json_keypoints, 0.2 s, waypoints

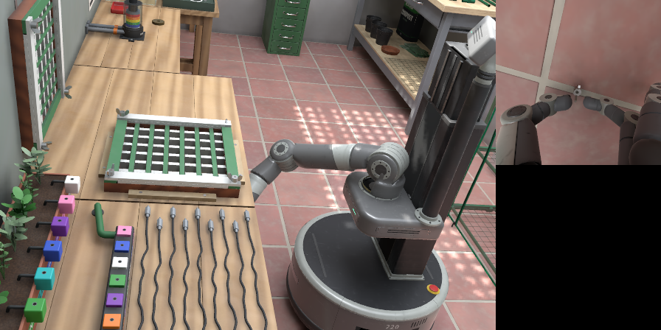R 610 -15 37, 4 1 -100, 96 29 4, 17, tips 0 -23 157, 30 123 159, 0 18 159, -30 122 159. Base. Camera 805 1473 1600, -15 -83 -54, -99 9 13
{"arm": {"points": [605.5, -15.9, 156.9, 591.9, -20.2, 36.3, 627.7, -9.5, 37.7], "thumb": [0.0, -22.6, 157.2], "index": [30.3, 123.0, 158.6], "middle": [0.0, 18.1, 159.3], "ring": [-30.3, 121.9, 159.5]}, "base": [0.0, 0.0, 0.000]}

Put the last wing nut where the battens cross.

{"arm": {"points": [604.6, -15.5, 144.8, 589.8, -20.1, 24.1, 628.0, -8.7, 25.6], "thumb": [0.0, -23.0, 157.8], "index": [30.3, 126.0, 155.6], "middle": [0.0, 20.5, 160.3], "ring": [-30.3, 126.9, 155.5]}}
